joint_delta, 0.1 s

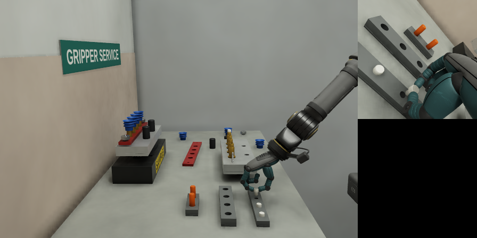R joints -43 17 -24 118 -48 11 67, 508 140 33, 8 0 -100, 100 0 8, 3, tips 15 27 90, 15 48 92, 5 37 56. Torso joints 488. Base. Camera 626 1023 413, 9 -98 -20, -100 -9 -3

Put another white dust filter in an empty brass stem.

R599458569500575518376497t500502499i501496498m500500500 B500500500
